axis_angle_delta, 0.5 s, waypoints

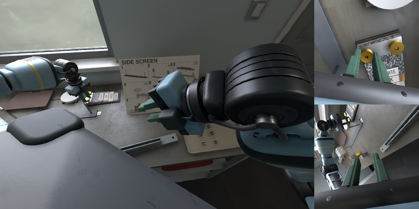R 313 138 328, -1 74 -67, 0 -67 -74, 26. L 400 644 48, 1 0 -100, 99 16 1, 24. Base. Head 29 49. Camera 172 37 553, 58 31 -75, 48 -88 0

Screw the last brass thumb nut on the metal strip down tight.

right position: 0.0 0.0 0.0
left position: 0.0 0.0 0.0; rotation: 0.01 0.01 -1.00 61.7; gripper: 1.3
base: -0.1 0.0 0.0
